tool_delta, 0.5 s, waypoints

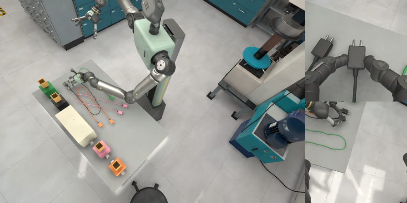R -378 874 1012, -50 73 -47, -86 -33 39, 126, tips 0 -76 145, 23 103 129, 0 74 147, -23 103 129. L -508 1178 782, -75 60 29, 38 4 92, 18, tips 0 19 144, 23 -86 141, 0 -16 145, -23 -94 137. Base. Camera 1220, 12 88 46, 99 -14 0

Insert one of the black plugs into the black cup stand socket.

R500500500t500500500i500500500r500500500 L496465464534506477486t500482494i500510505m500528487r500509506 B500500500
